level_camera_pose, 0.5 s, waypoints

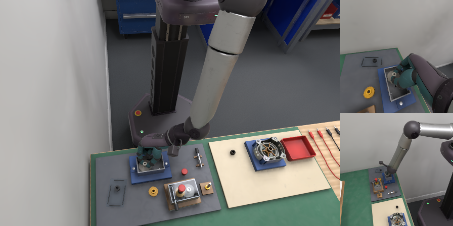R -19 738 275, -19 89 -41, -90 0 43, 2, tips 16 34 124, 16 58 125, 7 44 68, -10 41 60, -21 40 54. Camera 803, 7 83 55, 100 -9 0
R495684319481589459410500543002t500500500i500500500m500500500r500500500l500500500

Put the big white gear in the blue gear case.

R495685319480589459410500543006t500498500i500502500l500500499
